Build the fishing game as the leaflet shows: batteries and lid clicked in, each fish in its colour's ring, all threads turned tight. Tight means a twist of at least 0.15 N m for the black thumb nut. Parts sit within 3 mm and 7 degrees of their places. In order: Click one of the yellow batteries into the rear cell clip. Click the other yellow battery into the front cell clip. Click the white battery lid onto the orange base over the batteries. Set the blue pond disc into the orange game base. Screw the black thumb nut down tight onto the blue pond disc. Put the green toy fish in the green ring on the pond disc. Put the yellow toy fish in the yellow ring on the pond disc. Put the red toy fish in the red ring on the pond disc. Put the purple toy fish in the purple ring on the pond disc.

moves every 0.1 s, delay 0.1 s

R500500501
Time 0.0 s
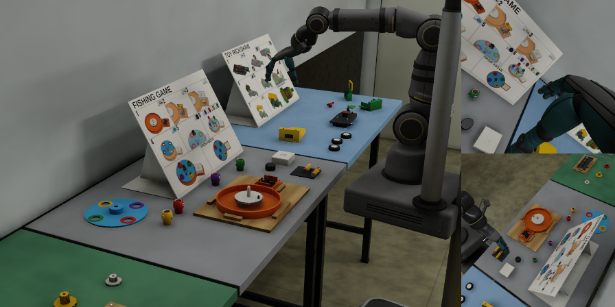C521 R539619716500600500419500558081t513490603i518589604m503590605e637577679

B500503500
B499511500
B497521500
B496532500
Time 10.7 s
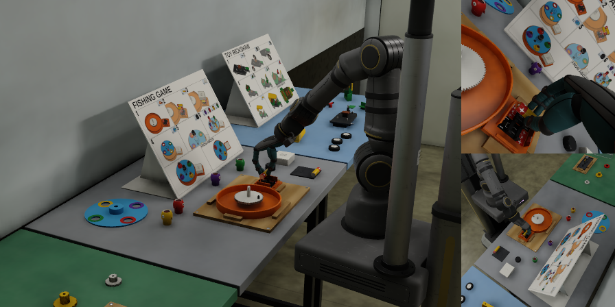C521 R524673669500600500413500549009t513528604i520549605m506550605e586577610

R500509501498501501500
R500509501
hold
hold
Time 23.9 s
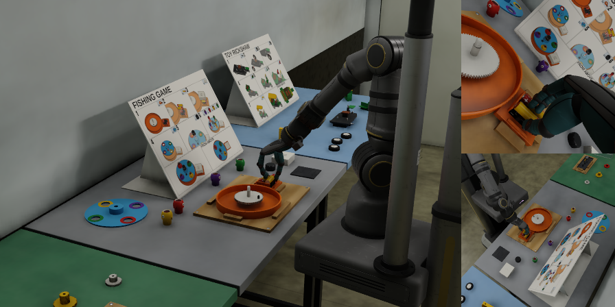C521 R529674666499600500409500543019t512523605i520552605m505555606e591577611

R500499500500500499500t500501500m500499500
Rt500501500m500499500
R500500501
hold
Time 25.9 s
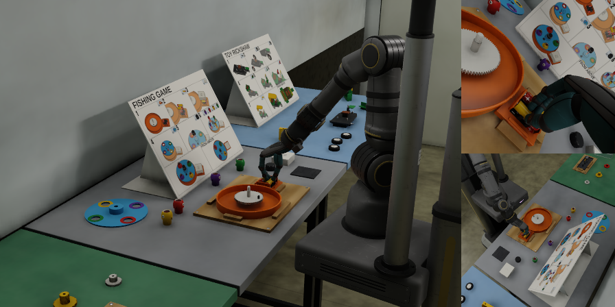C521 R528677667500600500410500543004t514531604i520547605m506547605e587577612

hold
Rt498499500i501501501m500502501
hold
R501499498t498492500i501508501m500509501
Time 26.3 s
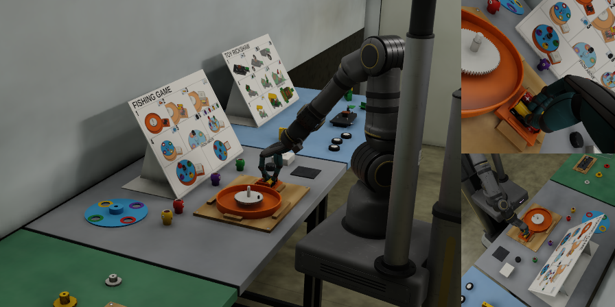C521 R528677667500600500410500543004t514531604i520547605m506547605e586577612

R501486498t498486500i502515500m500516500
R503475508t498479500i502522500m500524500
R507467526t500482499i499521499m499525498
R511474543t501484500i498517500m499517500
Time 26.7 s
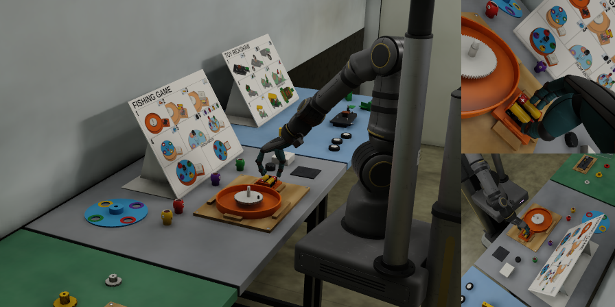C521 R529672668500600500409500543038t511515605i522564605m506566605e593578611

R514483556t501487500i498513500m500511500e444501504
R514490563501501500500e420508510
R514495566i500503500
R514499566
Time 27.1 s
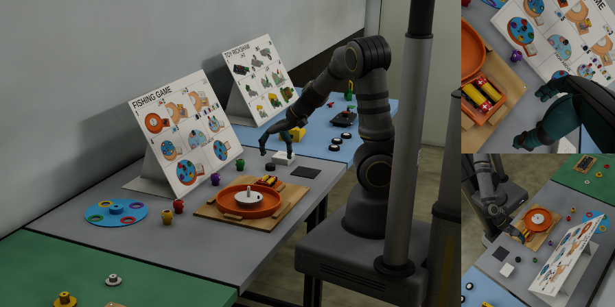C521 R534665687500600499410501543068t512500605i520580605m505580605e578578612

R516503566
R516508565
R516514563
R513522553500501500500
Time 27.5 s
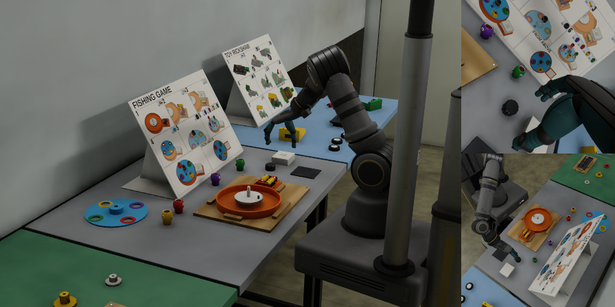C521 R540666710500600500410500543069t512499604i520580605m505581605e558588627

R510529538
R506527522e495522524
R503517510
hold
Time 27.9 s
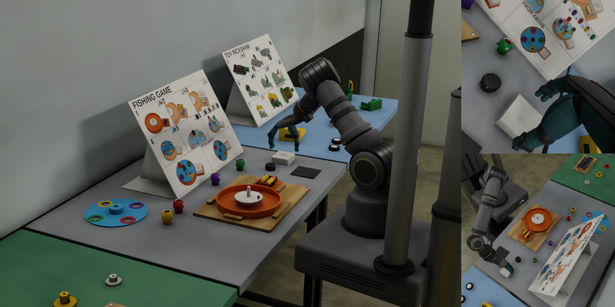C521 R543675723500600499410501544069t512499604i520580605m505581605e556599642

hold
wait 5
R499499500
hold
hold
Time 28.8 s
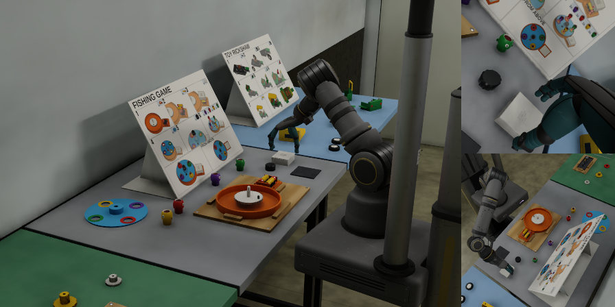C521 R543676723500600500410500544069t512499604i520580605m505581605e555600643

R500500500
hold
R500501500
R499507500
R498514501501500500500
R499518501
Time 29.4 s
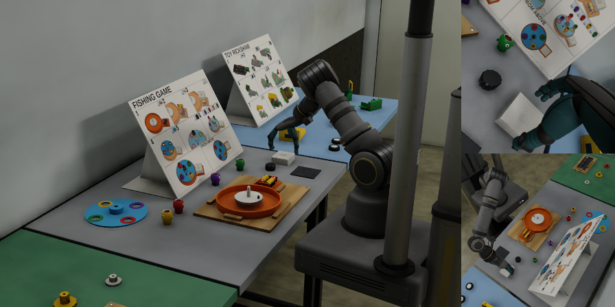C521 R543677723500600500410500544069t512499604i520580605m505581605e555600643

R500517501
R500511500
hold
hold
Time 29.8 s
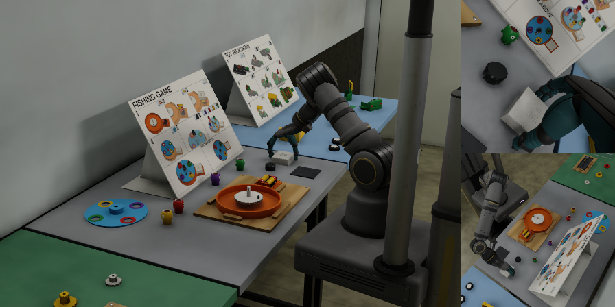C521 R543683723500600500410500544069t512499604i520580605m505581605e554602645

hold
Rt500503500i500497500m500496500
Rt500505500i500495500m500494500
hold
Rt500505500i500495500m500495500
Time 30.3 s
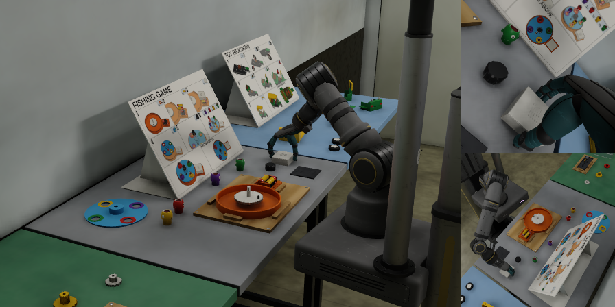C521 R543683723500600501410500544062t513502605i520576605m505576605e554602645

Rt500505500i500495500m500495500
Rt500505500i500495500m500495500
Rt500504500i500495500m500495500
Rt500501500i500499500m500500501
Rt501511500i500496500m500496500
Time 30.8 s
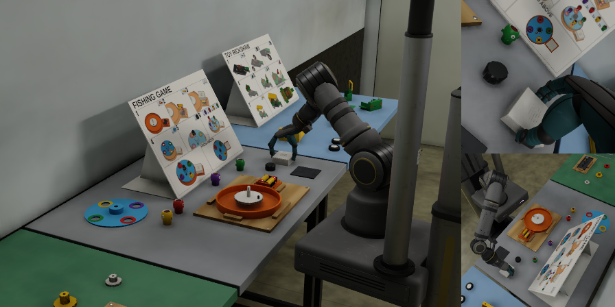C521 R543683723500600501410500544052t513506605i520571605m505571605e554602645

Rt501522497i499491499m500491498
Rt502529495i499487499m500487497
Ri499486499
Rt502528494i499484498m499485497
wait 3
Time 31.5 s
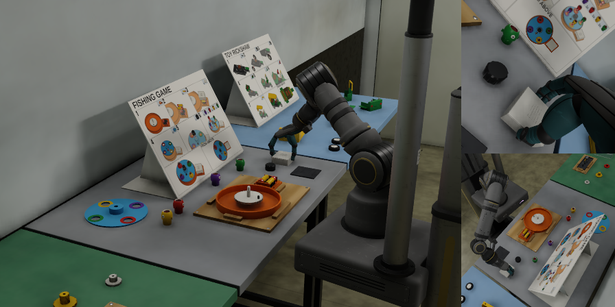C521 R543683723500600501410500544049t513509605i520570605m505570605e554602645

R499486498
R498473495
R494461482
R491461469e504471464
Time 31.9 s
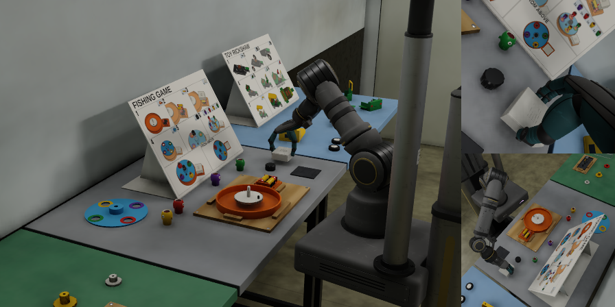C521 R542677722500600501410500544049t513508604i520570605m505570605e555600643

R487467455e507466453
R485477446499501500500e513466449
R483488440e522467449
R482495438e533470452
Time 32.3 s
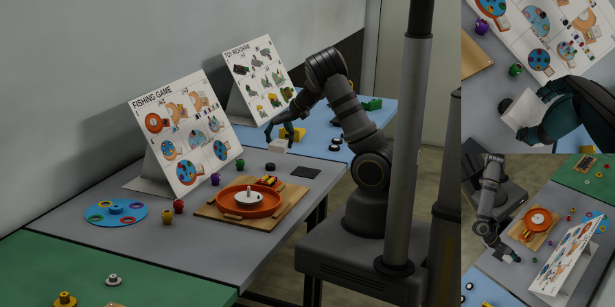C521 R538666707500600501411500545049t513508604i520570605m505570605e557589628

R482499438499501500500e546473458
R483501438
R484506438498501499500
R484509441t500528494i499485498
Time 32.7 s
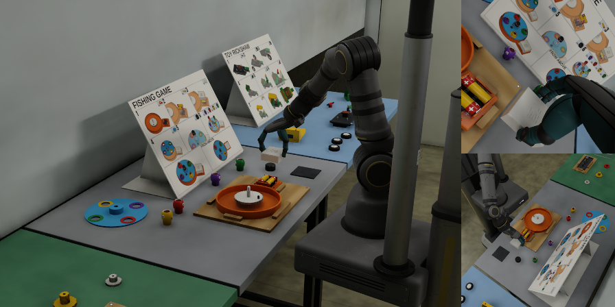C521 R531666682501600500411500546049t513508604i520570605m505570605e580578611

R485512452500500500500
R489513466
R494511480
hold
